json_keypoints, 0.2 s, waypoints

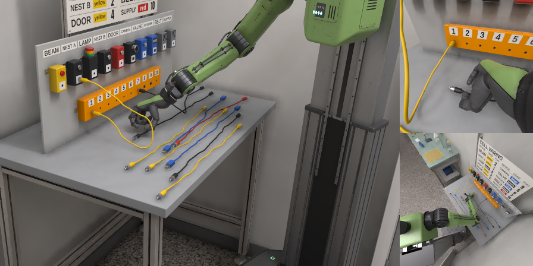R 412 -467 21, 45 17 -88, 30 -95 -3, 11, tips 17 28 107, 18 66 108, 6 43 74, -10 40 66. Base. Camera 1352 712 676, -66 -63 -40, -71 70 6
{"arm": {"points": [358.0, -487.7, 126.2, 407.6, -452.2, 21.6, 417.0, -481.8, 20.7], "thumb": [17.4, 28.4, 106.6], "index": [17.5, 65.7, 107.8], "middle": [6.5, 43.2, 74.2], "ring": [-10.0, 40.0, 65.9]}, "base": [0.0, 0.0, 0.000]}

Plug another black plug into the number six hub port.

{"arm": {"points": [359.9, -487.5, 125.5, 409.2, -452.2, 20.7, 418.8, -481.8, 19.9], "thumb": [17.3, 29.3, 106.1], "index": [17.0, 65.5, 107.7], "middle": [6.4, 43.3, 73.6], "ring": [-10.0, 39.8, 65.2]}}
